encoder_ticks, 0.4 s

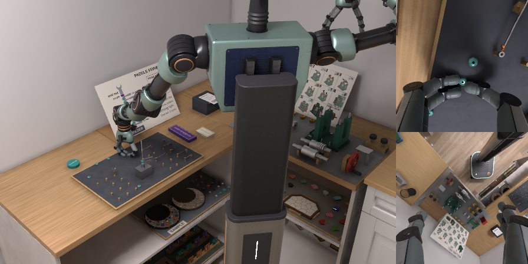R joints 40 102 126 -56 115 129, 284 -395 1472, 0 0 -100, 0 100 0, 126, tips 0 -75 146, 12 74 147, -12 74 147. L joints 24 23 35 24 -63 34, 467 471 832, 0 0 -100, -57 -82 0, 5, tips 0 12 130, 12 -11 131, -12 -8 130. Torso joints 939. Base. Camera -1352 357 2066, 85 -10 -52, -12 -99 0
2499,3206,3481,1407,3359,3520,126,0,-75,146,12,74,147,-12,74,147,2326,2312,2446,2320,1327,2431,5,0,12,130,12,-11,131,-12,-8,130,939,0,0,2048

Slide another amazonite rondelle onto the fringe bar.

2499,3208,3481,1408,3357,3519,126,0,-75,146,12,74,147,-12,74,147,2327,2311,2443,2319,1329,2430,0,0,9,127,12,-8,129,-12,-6,130,939,0,0,2048
